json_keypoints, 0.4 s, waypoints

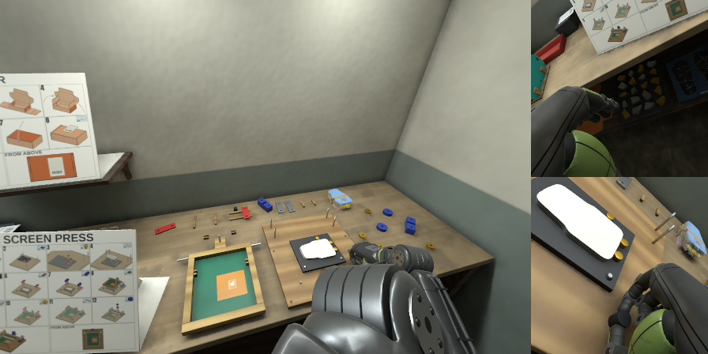R 52 -572 818, 2 -3 -100, 76 -65 4, 5, tips 18 33 106, 18 60 108, 6 45 63, -10 43 56, -21 42 51. L 329 359 969, 0 -1 -100, -91 42 0, 96, tips 15 12 123, 21 -106 124, 4 -106 125, -13 -107 122, -28 -104 102. Base. Head -54 31. Camera 70 -69 1419, 50 -69 -52, -81 -58 0
{"right": {"points": [49.8, -567.8, 937.8, 42.9, -563.7, 817.4, 61.7, -579.7, 818.3], "thumb": [18.4, 32.7, 105.6], "index": [18.1, 60.1, 107.5], "middle": [6.4, 44.8, 62.7], "ring": [-9.9, 43.1, 56.4], "little": [-21.5, 41.6, 51.2]}, "left": {"points": [329.4, 360.4, 1088.6, 276.3, 383.7, 968.6, 381.6, 335.0, 968.6], "thumb": [15.0, 12.0, 123.1], "index": [21.1, -105.6, 124.2], "middle": [4.0, -106.2, 125.3], "ring": [-12.6, -106.9, 121.5], "little": [-28.2, -104.4, 102.2]}, "base": [0.0, 0.0, 0.000], "head": [-0.949, 0.549]}

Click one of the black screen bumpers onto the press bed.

{"right": {"points": [50.2, -567.7, 927.6, 44.7, -564.5, 807.3, 60.0, -577.4, 807.9], "thumb": [21.3, 57.7, 90.4], "index": [24.1, 34.4, 90.1], "middle": [6.4, 44.8, 62.6], "ring": [-9.9, 43.3, 56.0], "little": [-21.6, 41.4, 51.9]}, "left": {"points": [329.4, 359.8, 1089.0, 276.3, 383.3, 969.0, 381.6, 334.6, 969.0]}}
